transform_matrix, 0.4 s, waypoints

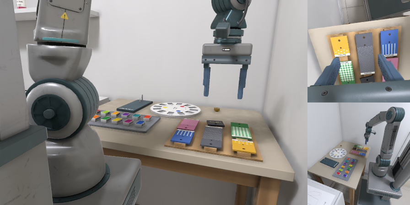R 247 -325 159, 0 0 -100, 18 98 0, 71. Base. Camera -296 -246 255, 96 18 -23, 19 -98 1
matrix: -0.983 0.181 -0.005 0.247 0.181 0.983 -0.003 -0.325 0.004 -0.003 -1.000 0.159; gripper: 0.071
base: 0.000 0.000 0.000

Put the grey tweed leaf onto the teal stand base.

matrix: -0.991 0.135 -0.006 0.250 0.135 0.991 -0.002 -0.306 0.005 -0.002 -1.000 0.044
base: 0.000 0.000 -0.001
